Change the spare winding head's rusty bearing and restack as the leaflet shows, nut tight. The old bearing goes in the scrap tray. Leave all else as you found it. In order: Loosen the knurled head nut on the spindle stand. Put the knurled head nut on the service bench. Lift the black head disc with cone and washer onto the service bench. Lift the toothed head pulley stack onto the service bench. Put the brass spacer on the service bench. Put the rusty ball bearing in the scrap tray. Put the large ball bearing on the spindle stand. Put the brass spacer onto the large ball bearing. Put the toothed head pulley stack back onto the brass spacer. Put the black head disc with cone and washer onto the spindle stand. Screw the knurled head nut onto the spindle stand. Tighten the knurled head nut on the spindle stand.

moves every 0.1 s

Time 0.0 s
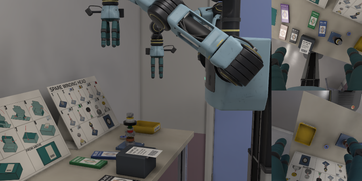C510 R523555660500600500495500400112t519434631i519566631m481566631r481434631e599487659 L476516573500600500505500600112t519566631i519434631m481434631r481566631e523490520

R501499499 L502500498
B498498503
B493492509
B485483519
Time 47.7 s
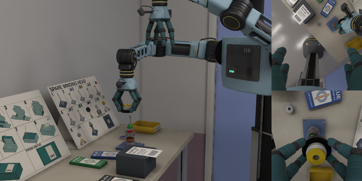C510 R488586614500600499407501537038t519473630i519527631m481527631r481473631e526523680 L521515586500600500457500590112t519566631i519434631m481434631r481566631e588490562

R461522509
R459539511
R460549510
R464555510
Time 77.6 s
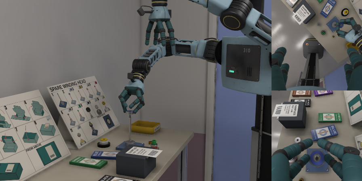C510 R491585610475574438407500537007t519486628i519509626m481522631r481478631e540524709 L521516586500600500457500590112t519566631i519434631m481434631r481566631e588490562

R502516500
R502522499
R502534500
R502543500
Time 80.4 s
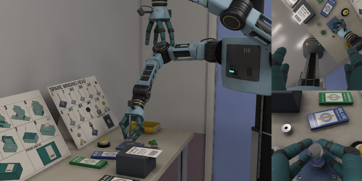C510 R491615610475574438407500537011t519484629i519510627m481523631r481478631e534532702 L521516586500600500457500590112t519566631i519434631m481434631r481566631e588490562

R502498500t500487502i500519504m500507500r500492500
R504493504m500507500r500492500
R507487510
R514481519m500502500r500498500e517498525
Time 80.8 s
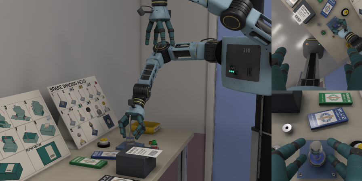C510 R491613612475574438407500537041t519471631i519528631m481529631r481471631e535532703 L521516586500600500457500590112t519566631i519434631m481434631r481566631e588490562

R523479527e527500536
R534486531
R543498531
R548512527
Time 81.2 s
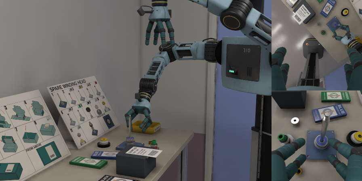C510 R500609621475574438407500538042t519471631i519529631m481530631r481470631e545532715 L521515586500600500457500590112t519566631i519434631m481434631r481566631e588490562

R548521522
R541521517
R532516512
R520509507
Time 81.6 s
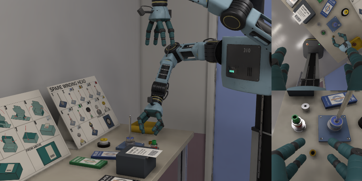C510 R514615628475574438407500538042t519471631i519529631m481530631r481470631e553534722 L521516586500600500457500590112t519566631i519434631m481434631r481566631e588490562

hold
R505502501
hold
hold
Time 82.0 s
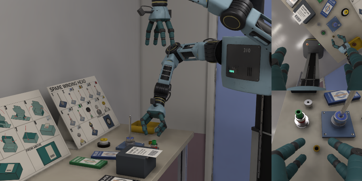C510 R516616629475574438407500537042t519471631i519529631m481530631r481470631e554534723 L521516586500600500457500590112t519566631i519434631m481434631r481566631e588490562

hold
R502499499
R502500498t500504500i500495500m500495500r500505500
R500505494
R498511489t500504500
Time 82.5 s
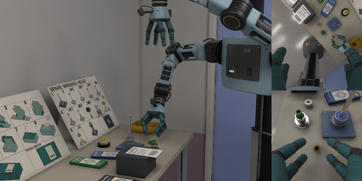C510 R516617628475574438407500537037t519473631i519526631m481527631r481473631e553534722 L521516586500600500457500590112t519566631i519434631m481434631r481566631e588490562

R497515486t500504500i500495500m500495500r500505500
R496516485t500501500i500498500m500498500r500502500
R497513488t500504499i500493498m500493498r500507498
R498510491t500501500i500498500m500498500r500502500
